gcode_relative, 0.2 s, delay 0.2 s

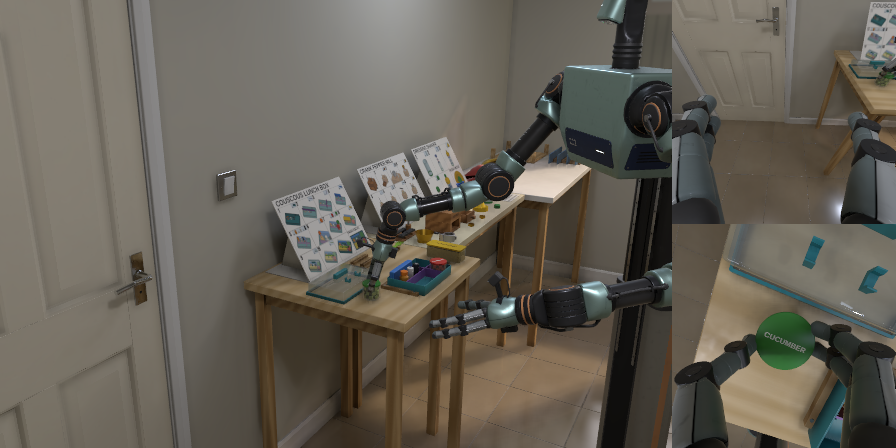R 620 -309 902, 25 -8 -97, -25 -97 2, 50, tips 0 -34 145, 12 33 146, -12 33 146. L 560 313 1082, 75 -58 -32, -62 -78 -4, 126, tips 0 75 145, 12 -74 147, -12 -74 147. Base. Camera 935 1459 1661, -11 -95 -30, -99 12 -1

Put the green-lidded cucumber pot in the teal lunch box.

T1 G91 G1 X-0.5 Y-0.7 Z17.6 A0.0 B0.0 C0.0 S34.3
